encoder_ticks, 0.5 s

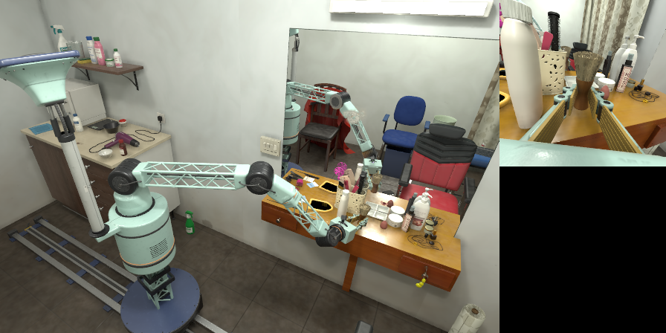R joints 145 82 58 -63 -55 36, -814 -900 830, -11 -98 -19, -99 11 0, 30. Torso joints 148. Base. Camera -1245 479 1957, 59 -62 -51, -73 -69 -1
3695,2979,2707,1333,1418,2460,30,148,0,0,2048

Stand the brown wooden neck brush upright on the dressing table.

3686,3011,2672,1356,1428,2450,0,148,0,0,2048
